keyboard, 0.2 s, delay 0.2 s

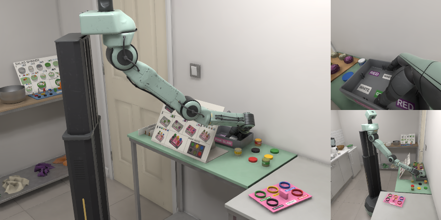R 339 857 1964, -49 78 39, 61 -1 79, 68, tips 19 -2 150, 20 117 151, 8 52 90, -13 48 80. Base. Camera 891, -1 33 94, 100 4 0

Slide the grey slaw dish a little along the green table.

> z33 thumb 1 -2 -1 index 0 3 -2
